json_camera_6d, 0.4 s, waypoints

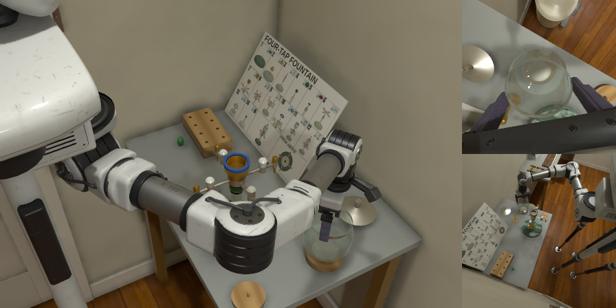R 232 152 1194, 1 74 67, -36 63 -69, 101. Base. Camera 1063, 0 -74 -67
{"arm": {"position": [0.232, 0.152, 1.194], "rotation": [0.933, 0.234, -0.273, -0.360, 0.631, -0.687], "gripper": 0.101}, "base": [0.000, 0.000, 0.000]}

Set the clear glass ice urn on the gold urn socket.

{"arm": {"position": [0.230, 0.039, 1.092], "rotation": [0.933, 0.233, -0.273, -0.359, 0.632, -0.687], "gripper": 0.091}, "base": [0.000, 0.000, 0.000]}
